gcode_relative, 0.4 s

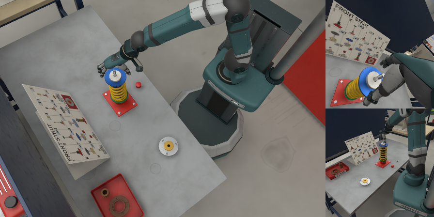R 447 -371 287, 0 0 -100, 70 -71 0, 96, tips 15 -12 123, 22 106 124, 4 107 125. Base. Camera 825 138 1372, -33 -21 -92, -64 77 6

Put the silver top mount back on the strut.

G91 G1 X2.7 Y59.2 Z-9.4 A-0.2 B-0.1 C4.6 S96.0
